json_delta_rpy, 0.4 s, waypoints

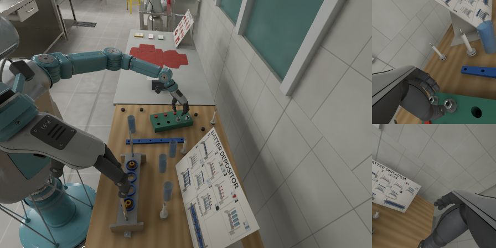R 553 -250 543, 0 0 -100, 100 0 0, 96, tips 15 -12 123, 21 106 124, 4 106 125. L 608 476 107, 0 0 -100, -97 25 0, 33, tips 15 -23 124, 24 -71 125, 7 -71 126. Base. Camera 707 -406 856, -4 73 -69, 98 16 11

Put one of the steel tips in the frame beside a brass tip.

{"right": {"position": {"x": 0.0, "y": 0.0, "z": -0.1}}, "left": {"position": {"x": -0.8, "y": 0.0, "z": -35.9}, "rotation": {"roll": 0.2, "pitch": 0.0, "yaw": 0.0}, "thumb": {"thumb_x": 0.1, "thumb_y": -1.4, "thumb_z": 0.0}, "index": {"index_x": 0.0, "index_y": 1.5, "index_z": 0.0}, "middle": {"middle_x": 0.0, "middle_y": 2.0, "middle_z": 0.0}}}
